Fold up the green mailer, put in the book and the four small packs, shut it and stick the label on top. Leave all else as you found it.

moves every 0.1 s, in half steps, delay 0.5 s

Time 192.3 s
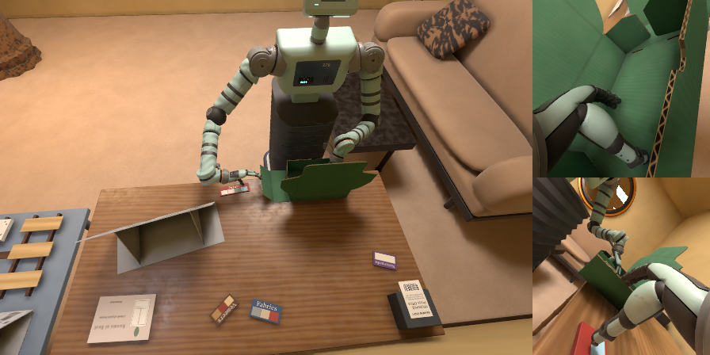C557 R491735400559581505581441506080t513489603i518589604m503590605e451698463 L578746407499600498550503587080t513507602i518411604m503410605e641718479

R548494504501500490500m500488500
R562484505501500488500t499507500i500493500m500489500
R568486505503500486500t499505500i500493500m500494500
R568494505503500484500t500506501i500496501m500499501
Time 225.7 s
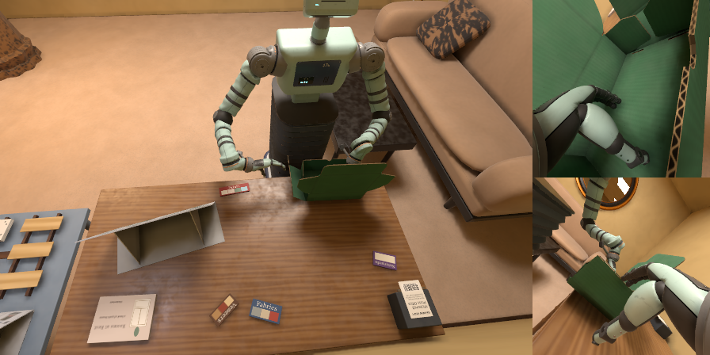C557 R517720402555584503584445504080t512490603i518589604m503589605e457706467 L596746404499600498555503584080t513508603i518411604m503411605e654714482

hold
hold
hold
hold
Lm501502501
hold
hold
hold
hold
hold
hold
hold
hold
hold
hold
hold
hold
Lm501501501
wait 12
Lm502501502
hold
hold
hold
Lm501501501
hold
hold
hold
hold
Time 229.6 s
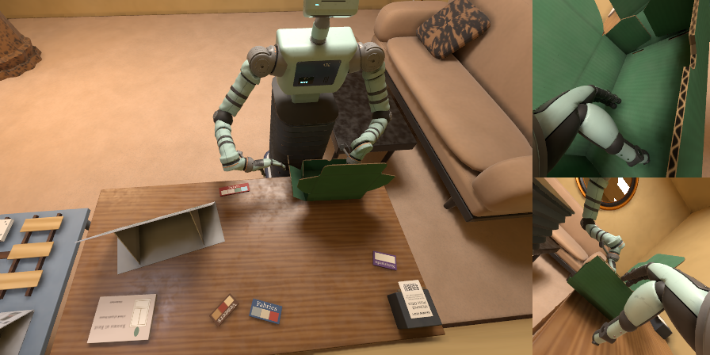C557 R517720403555584503584445504080t512490603i518589604m503589605e457706467 L596746404499600498555503584080t513507603i518411604m504410605e654714482

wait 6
Lm501501500
hold
hold
hold
hold
R506518500500498494500
R512536501501498486500 Lm501501502
R514542503501500484500
R514538503501500486500
R508524500
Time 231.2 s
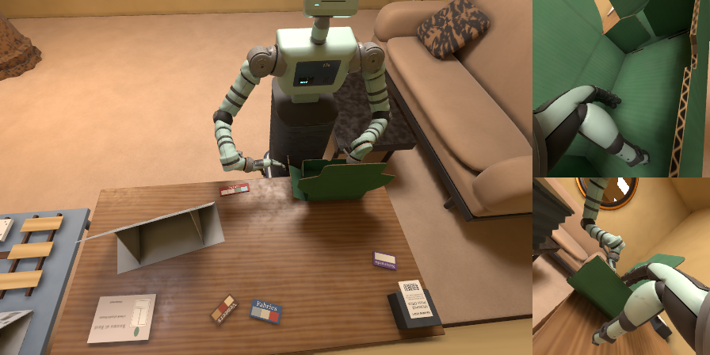C557 R517720402555583503583445504080t512490603i518589604m503589605e457706467 L596746404499600498555502584080t513508603i518411604m504410604e654714481

hold
hold
hold
hold
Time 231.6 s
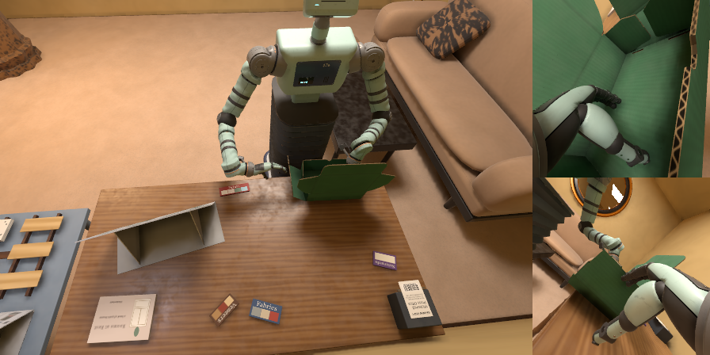C557 R520727403564577504577436504080t512490603i518589604m503589605e463711468 L596746404499600498555502584080t513507603i518411604m503410605e654714482

R528508501501500488500t500511501i500492501m500494500
R554516503501500476500m500488500
R560520503501502472500i500493501m500488500
R558520503501502474500t500505500i500495500m500495500
R554522503501500480500t500504501i500499500
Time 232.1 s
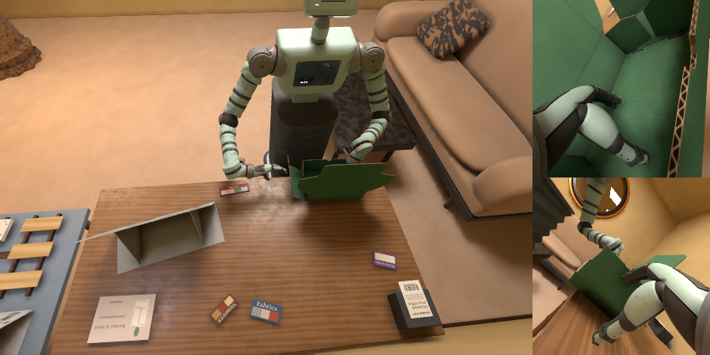C557 R521728403565576504576435504080t512490603i518589604m503589605e463711468 L596746404499600498555502584080t513507603i518411604m503410605e654714482

R550520503501500486500t500510501i500494501m500498500
R546512502t500501500i500497500m500498500
R540504502500500498500i500496500
R534494502
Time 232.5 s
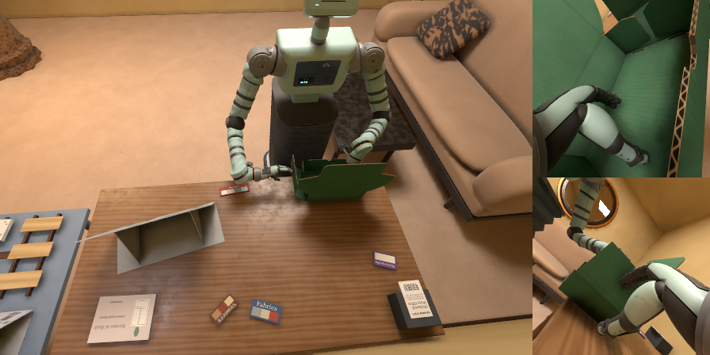C557 R534732404579561504561421503064t512501604i518579605m503578605e474717469 L596746404499600498555502584080t513507603i518411604m503410605e654714482

R534486502
R532482502500500504500i500501500
R530484502
R526490501500500504500e514504501
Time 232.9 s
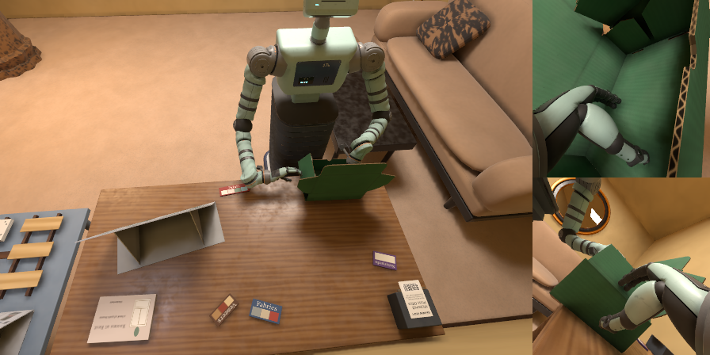C557 R543733404582557505557418503059t512505604i518576606m503577605e481719468 L596746405499600498555502584080t513507603i518411604m503410605e654714482

R522496501500500504500
R512500501
R504502500500500502500m501500501
hold
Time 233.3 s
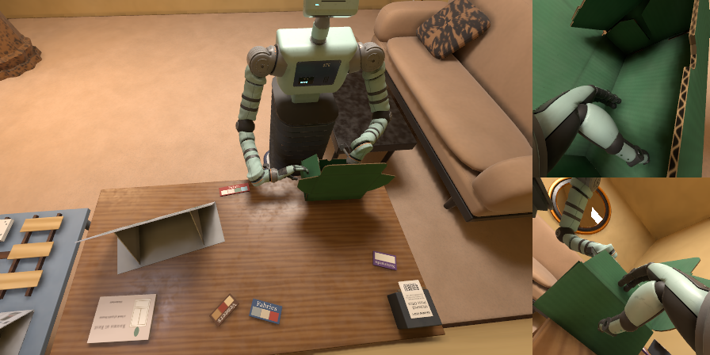C557 R550729405581558505558419503060t512503604i518576606m503576605e483720468 L596746404499600498555502584080t513507603i518411604m503410605e654714482

hold
hold
hold
Lt501499500m501502501
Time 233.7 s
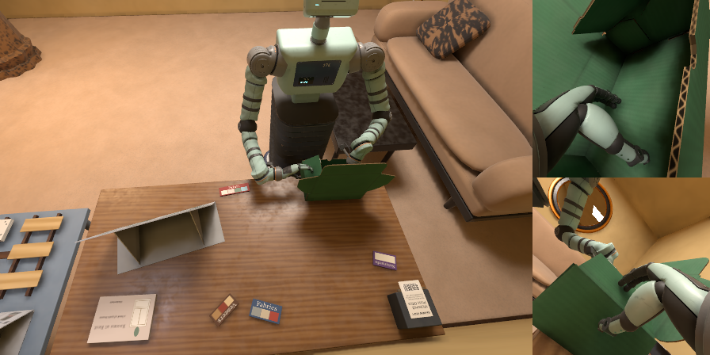C557 R553728405580560505560420503060t512503604i518576606m503576605e485720468 L596746404499600498555502584080t513507603i518411604m504410605e654714482

Rt500503501m500499500
R510506501500500506500t500508501i500494500m499494500
R520510501499500516500t500513500i500489500m499488499
R522514501499500526500t500510500i500489500m500488500
R518516501498500532500t500497500i500489500m500488500
R514520501498500536500t501506499i500498499m500500499
R510524501498500536500
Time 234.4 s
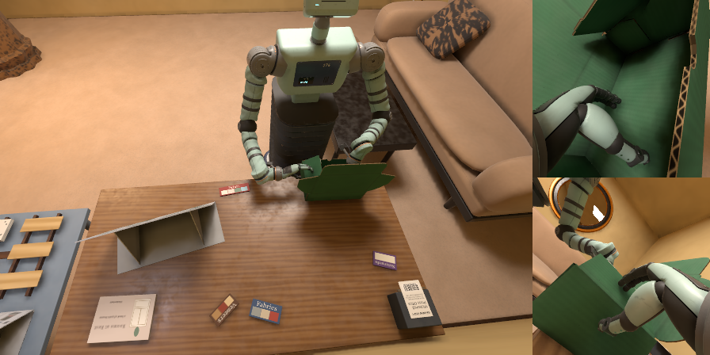C557 R553728405578562504562421503056t512506605i518575606m504575606e485720468 L596746404499600498555502584080t513508603i518411604m504410605e654714482

R506520500498500536500t501511499i500500499m500501499
R506516500498500534500i500498500 Lm501502502
R506516500498500534500t500506500m500497500
R506518500498500534500
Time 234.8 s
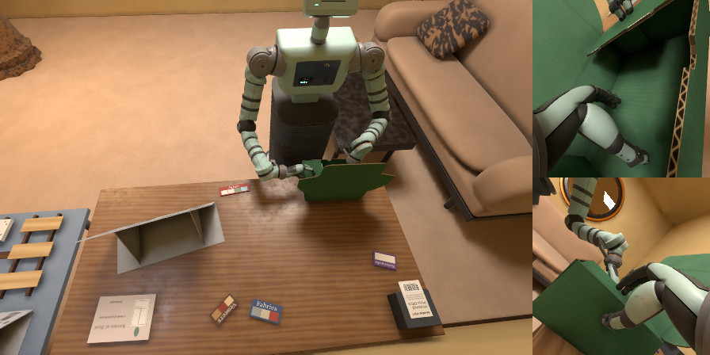C557 R556732405562578504578438504042t512508605i518563605m503564606e483719466 L596746405499600498555502584080t513508603i518411604m503410605e654714482

R504518500498500532500
R500516500499500528500
R498518498499500526500e503488480
R496518500499500524500t500502500i500497500
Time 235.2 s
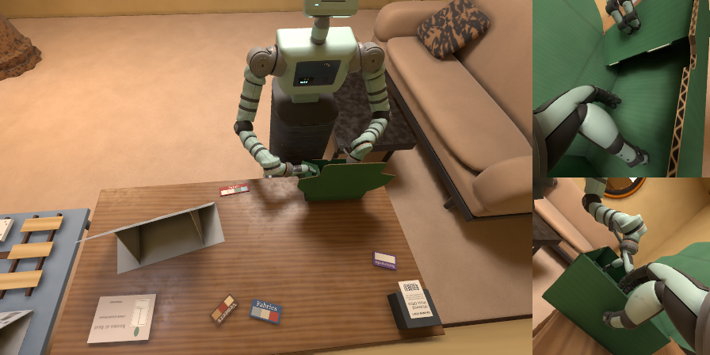C557 R556734405542591502590458504038t513515604i518565605m503566605e480715460 L596746405499600498555502584080t513508603i518411604m503410605e654714482

R496512500499500518500t500503500i500494500m500496500
Rt500504500
Rt500504499m500496500
Rt500504499i500495499m500496500
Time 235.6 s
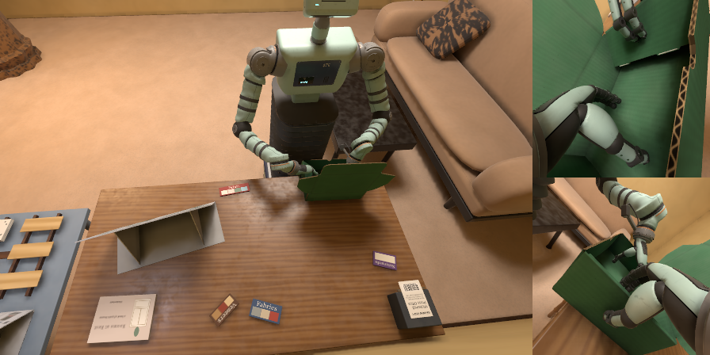C557 R556737405521598501598479505035t513517604i518565605m503565605e480713456 L596746405499600498555503584080t513507603i518411604m503410605e654714482

Rt500505499i500494499m500496500
R500504500t501506499i500494499 Lm501502501
R500506500500500504500t501507499i500493499m500496499
R500510500499500510500t501509498i500493499m500496499
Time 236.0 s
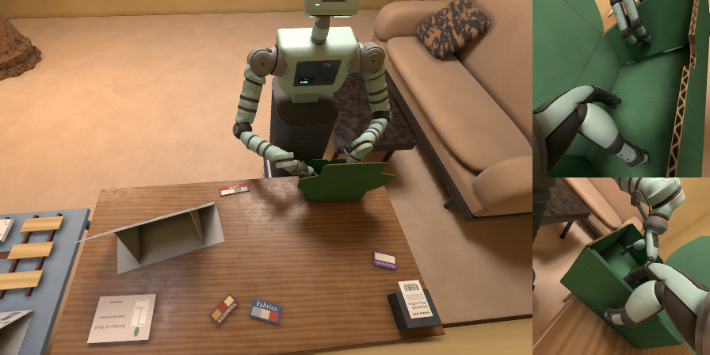C557 R555739405511599500599489505029t513520604i518562605m503562605e480711454 L596746405499600498555503583080t513507603i518411604m504410605e654714482

R500512500499500514500t501510498i500493499m500496499
R498514500499500514500t501510498i499494499
R498516500499500510500t501511497i499493498m500497499
R498516500t501512497i499492498m500496499
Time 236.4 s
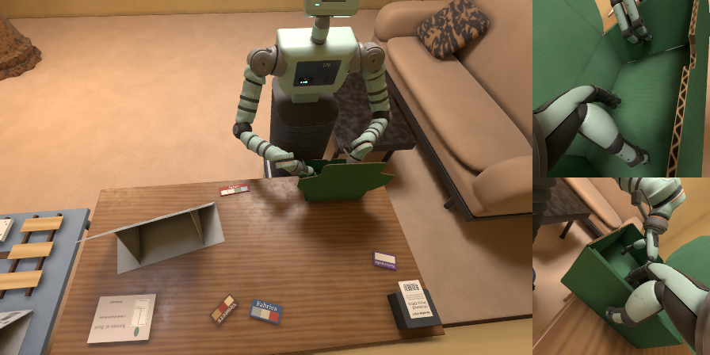C557 R555739405510599500599490505025t513521604i518559605m503560605e481711454 L596746405499600498555503584080t513507603i518411604m504410605e654714482

R498518500t501513497i500491498
R496520500t501514496i500491498 Lm500503501
R496518500
R494514500t502516495i500489497m501495499
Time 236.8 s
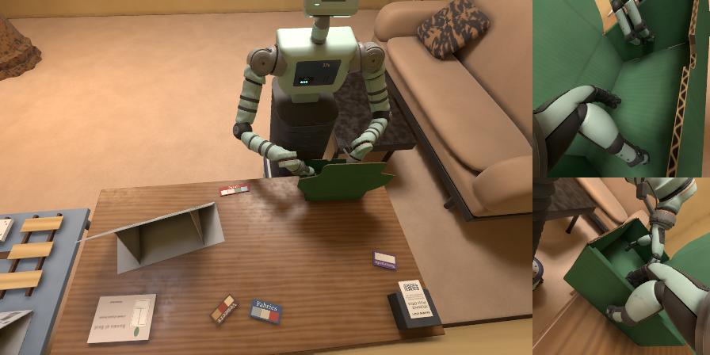C557 R555740405500600499600500505020t513524604i517557605m503557604e481710451 L596746405499600498555502584080t513507603i518411604m504410605e654714482

R492512500502500494500
R492512500503500484500t502517495i500487497m500493499 Lm501503501
R492510500501500480500t502518494i499487496
R492508500501500480500t502518494i499486496m500492498
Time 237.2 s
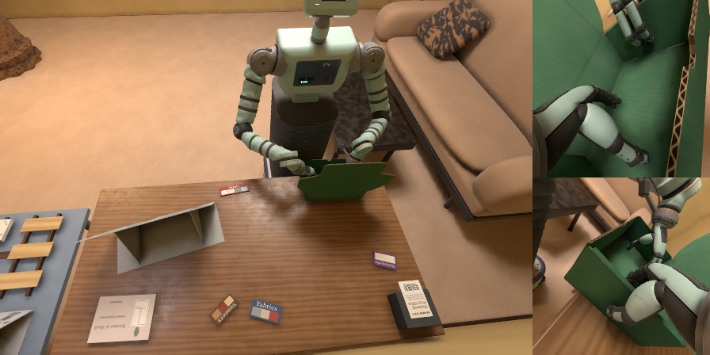C557 R555740405501600499600500505020t513524604i518556604m503557604e481710451 L596746405499600498555502583080t513507603i518411604m503410605e654714481

R494508500501498478500t502519493i499485495
R494508500501500478500
R494508500503500478500t502519493i499483494m500491496 Lm500503502
R496508500503500476500e507514522
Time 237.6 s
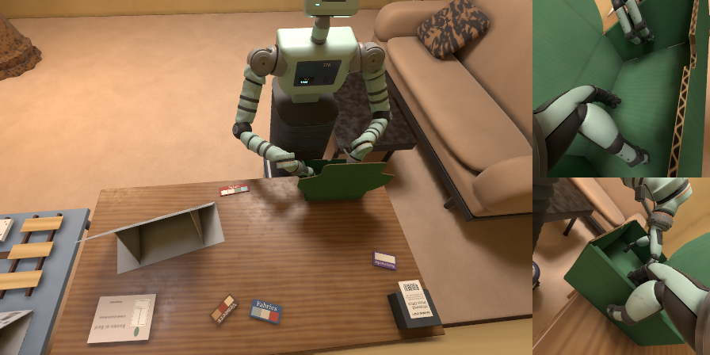C557 R554740405513599500599487505018t513526603i518556605m503557605e480711454 L596746405499600498555502583080t513507603i518411604m503410605e654714481

R500506500500500494500t502519493i500481493m501489495
R504506500499500518500
R506506500498500532500t503520492i500480493
R506506500498500536500t503522491m500490496 Lm501503502
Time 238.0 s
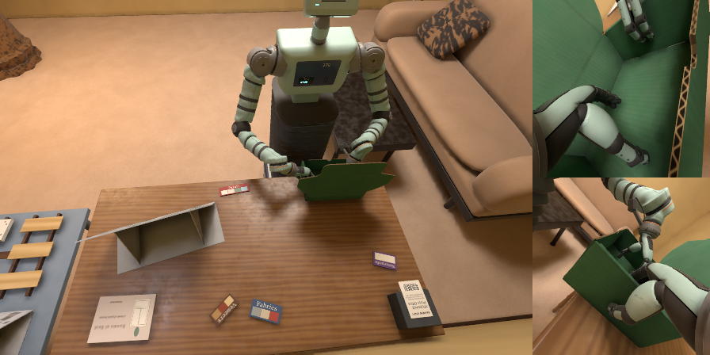C557 R554740405527596502596473505017t513528602i517557605m503558605e479714459 L596746404499600498555502583080t513507603i518411604m504410605e654714481

R504508502499500524500
R500508502499500510500t503525489i498481493
Rt503527487i498481492
hold
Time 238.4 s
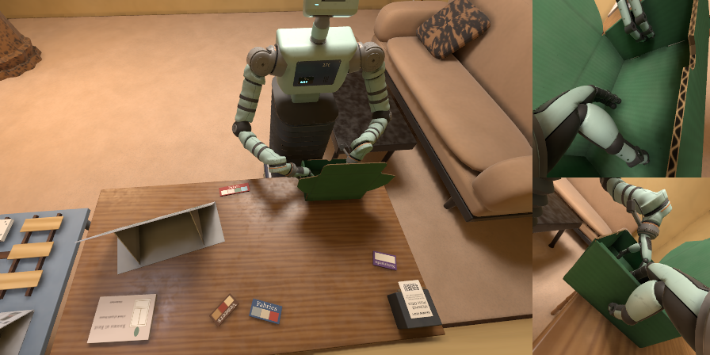C557 R554740405518598501598482505015t513527603i519555605m504556604e479713456 L596746405499600498555502583080t513508603i518411604m503410605e654714482

Rt504529486i500480491m500491496
hold
R496510498500500494500t505530485i502479491m501490496
R494510498501500480500t505531484 Lm501504501
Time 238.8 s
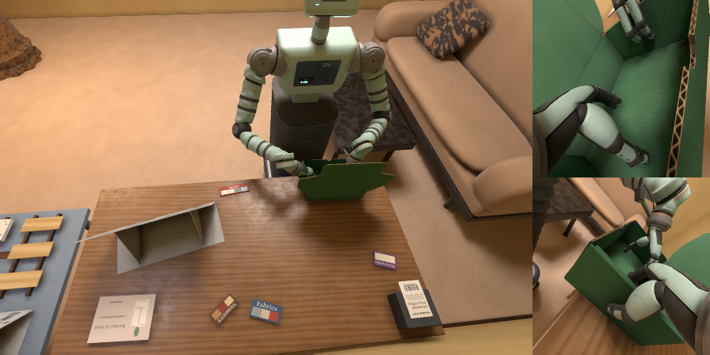C557 R554740405507600500600493505015t513526603i516554604m504555604e480711453 L596746405499600498555503583080t513507603i518411604m503410605e654714482

R494510498501500474500
R494510500501500472500t504533482i497477490m500488496
R496508502502500470500
R500506502502500470500t504529484i496480490m500491497 L500518504
